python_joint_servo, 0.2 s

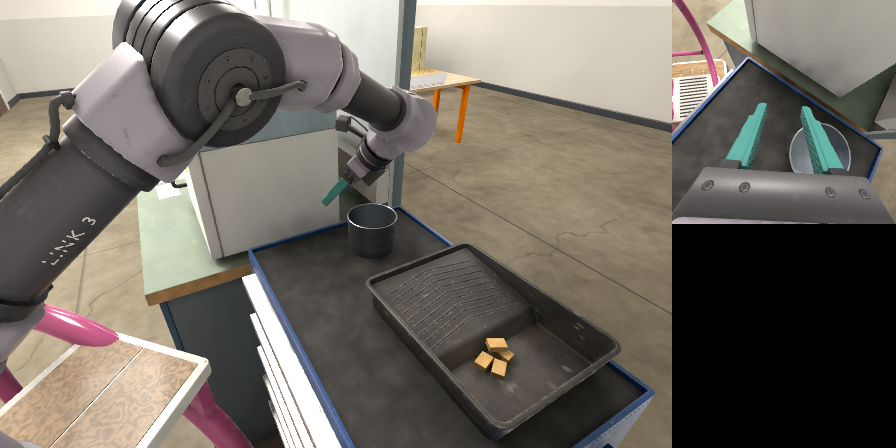R joints -47 48 23 72 0 83 44, 424 561 171, -61 21 -76, 26 96 6, 46. Camera 660 -110 540, -28 80 -53, 95 31 -3
arm.servo_j([-0.819, 0.834, 0.408, 1.260, 0.007, 1.444, 0.770])
arm.gripper.move(0.046)

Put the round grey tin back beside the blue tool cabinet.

arm.servo_j([-0.829, 0.754, 0.424, 1.384, 0.064, 1.370, 0.803])
